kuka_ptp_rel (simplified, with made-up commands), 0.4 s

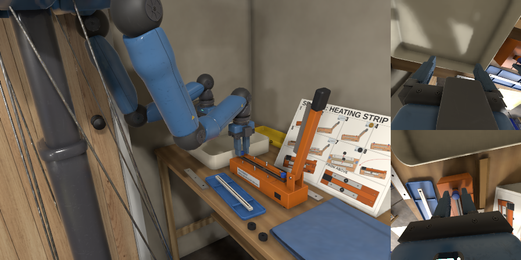R joints -20 16 87 0 -104 114, 505 -60 873, 0 0 -100, 100 -6 0, 28. L joints -12 10 103 0 -113 12, 478 134 913, 0 0 -100, 0 -100 0, 94. Torso joints 733. Base. Camera -167 -843 1347, 48 81 -34, 84 -53 -8

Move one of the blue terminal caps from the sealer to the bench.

R: PTP_REL {A1 0.02, A2 0.02, A3 -0.11, A4 0.01, A5 0.06, A6 -0.01}
R: GRIP(0.4)
